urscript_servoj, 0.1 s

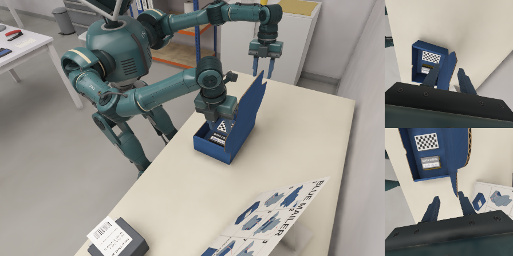R joints 95 21 -63 51 -99 106 -65, 612 -176 238, 8 15 -99, 99 8 10, 44. L joints 106 20 -90 48 104 -95 -54, 617 154 239, 8 -18 -98, 99 10 6, 44. Torso joints 363. Base. Camera 849 -643 762, -42 57 -71, 84 54 -6
servoj([1.6553, 0.3604, -1.1077, 0.8966, -1.7332, 1.8555, -1.1267]) # right
rq_move(152) # right
servoj([1.8437, 0.3466, -1.5685, 0.8396, 1.8181, -1.6527, -0.9445]) # left
rq_move(152) # left
set_torso([0.363])
set_base([0.000, 0.000, 0.0000])

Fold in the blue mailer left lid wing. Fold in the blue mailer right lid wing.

servoj([1.7010, 0.2472, -1.1263, 0.6379, -1.7371, 1.8708, -1.1716]) # right
servoj([1.8337, 0.2022, -1.5698, 0.5481, 1.8171, -1.7327, -1.1695]) # left
set_base([0.000, 0.000, -0.0001])
